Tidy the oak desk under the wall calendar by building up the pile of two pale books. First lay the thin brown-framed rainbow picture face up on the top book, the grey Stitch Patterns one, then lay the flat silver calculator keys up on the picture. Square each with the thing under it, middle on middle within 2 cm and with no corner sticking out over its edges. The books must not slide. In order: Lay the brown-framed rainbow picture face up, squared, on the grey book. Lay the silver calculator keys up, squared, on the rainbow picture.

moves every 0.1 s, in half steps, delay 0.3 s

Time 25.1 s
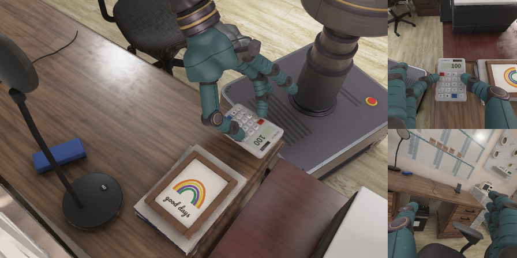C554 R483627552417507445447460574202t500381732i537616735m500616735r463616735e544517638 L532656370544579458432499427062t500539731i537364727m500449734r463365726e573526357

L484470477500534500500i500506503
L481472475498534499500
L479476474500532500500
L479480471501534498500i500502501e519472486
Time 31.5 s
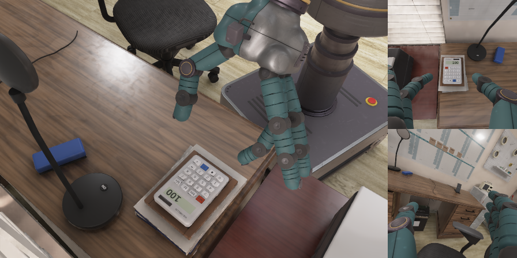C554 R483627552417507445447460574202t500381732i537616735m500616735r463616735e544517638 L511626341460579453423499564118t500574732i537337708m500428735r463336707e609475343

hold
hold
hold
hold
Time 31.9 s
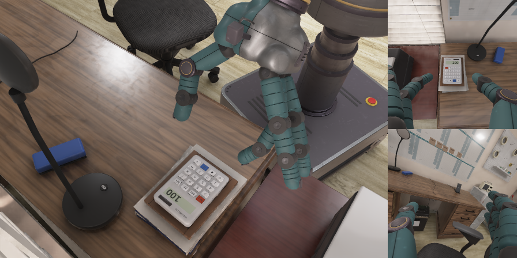C554 R483627552417507445447460574202t500381732i537616735m500616735r463616735e544517638 L511626341460579453423499564118t500574732i537337708m500428735r463336707e609475343

done
